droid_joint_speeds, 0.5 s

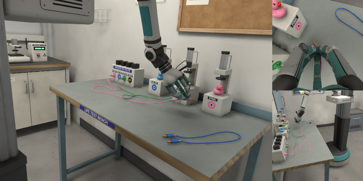R joints 2 69 88 90 -35 121, 668 -167 100, 29 -59 -76, -67 44 -60, 10, tips 0 -12 145, 9 -3 145, 9 10 146, -9 10 146, -10 -4 145. Torso joints 895. Base. Camera -188 -505 358, 78 57 -27, 60 -80 7

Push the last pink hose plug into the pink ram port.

[0.29, 0.13, -0.14, -0.99, 0.27, -0.08, 1.00, 0.000, 0.000, 0.000, 0.000, 0.000, 0.000, 0.000, 0.000, 0.000, 0.000, 0.000, 0.000, 0.000, 0.000, 0.000, 0.000, 0.000, 0.000, 0.000]
